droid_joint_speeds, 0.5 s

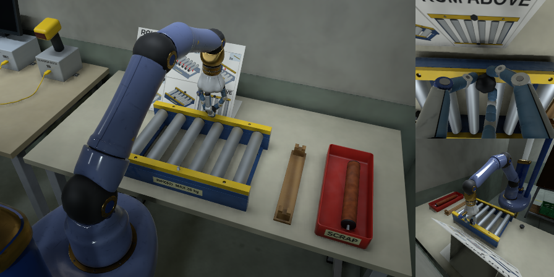R joints 9 45 3 69 -2 66 112, 628 -75 109, -1 0 -100, -47 -88 0, 33, tips 0 -23 146, 26 -3 145, -9 23 144. Torso joints 537. Base. Camera -332 -387 841, 72 24 -65, 33 -94 2

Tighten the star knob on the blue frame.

[0.00, 0.00, 0.00, 0.00, 0.01, 0.00, 0.00, 0.65, 0.000, -0.030, 0.002, 0.011, 0.030, 0.003, -0.033, -0.005, 0.003, 0.000, 0.000, 0.000, -0.002]
